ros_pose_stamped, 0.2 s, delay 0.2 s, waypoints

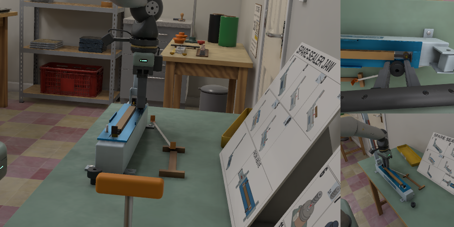R 475 154 85, 0 0 -100, -13 99 0, 26. Base. Camera 624 -1091 360, -6 97 -23, 99 8 7
pose: {position: {x: 0.4755, y: 0.1535, z: 0.0850}, orientation: {x: -0.063, y: 0.998, z: 0.000, w: 0.001}}
gripper: {position: 0.0259}
base: {forward: 0.0000, left: 0.0000, turn_left: 0.000}

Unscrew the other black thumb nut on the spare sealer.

pose: {position: {x: 0.4755, y: 0.1536, z: 0.0849}, orientation: {x: -0.067, y: 0.998, z: -0.003, w: 0.001}}
gripper: {position: 0.0358}
base: {forward: -0.0004, left: 0.0000, turn_left: 0.000}
